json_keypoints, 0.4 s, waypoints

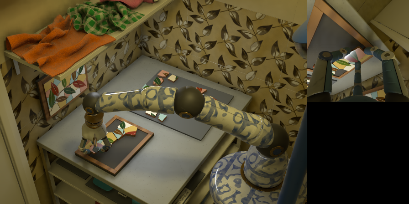R 630 236 54, 17 -7 -98, 96 22 15, 39, tips 0 -28 147, 23 13 146, -24 14 147. Base. Camera -162 1028 1206, 42 -63 -65, -84 -55 -1
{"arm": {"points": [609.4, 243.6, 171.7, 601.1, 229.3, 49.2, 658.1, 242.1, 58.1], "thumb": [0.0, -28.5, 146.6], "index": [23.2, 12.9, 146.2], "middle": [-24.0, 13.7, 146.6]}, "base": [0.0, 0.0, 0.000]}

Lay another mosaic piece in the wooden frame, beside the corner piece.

{"arm": {"points": [612.0, 249.2, 164.4, 609.3, 231.8, 43.7, 651.6, 241.2, 49.4], "thumb": [0.0, -22.3, 144.3], "index": [19.1, 9.9, 144.2], "middle": [-18.1, 7.6, 143.6]}, "base": [0.2, -0.1, 0.000]}
